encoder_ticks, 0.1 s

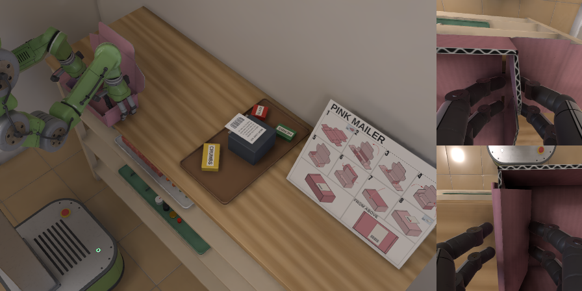R joints -18 -12 37 77 134 128 61, 437 -82 888, 0 0 -100, -2 100 0, 44, tips 18 -28 146, 18 32 147, -18 34 147, -18 -28 146. L joints -16 -20 23 100 136 109 72, 432 137 883, 28 8 -96, -5 100 7, 10, tips 19 14 147, 18 -12 146, -18 -14 147, -18 14 147. Torso joints 823. Base. Camera -74 -1092 2110, 42 43 -80, 71 -70 0
1843,1914,2470,2926,3573,3509,2740,44,18,-28,146,18,32,147,-18,34,147,-18,-28,146,1865,1824,2313,3189,3594,3289,2866,10,19,14,147,18,-12,146,-18,-14,147,-18,14,147,823,0,0,2048

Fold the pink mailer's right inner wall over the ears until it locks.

1859,1911,2466,2927,3577,3499,2730,30,18,-28,146,18,28,146,-18,28,146,-18,-28,146,1861,1825,2299,3180,3600,3265,2883,34,19,15,147,18,-36,153,-18,-15,147,-18,15,147,822,0,0,2048
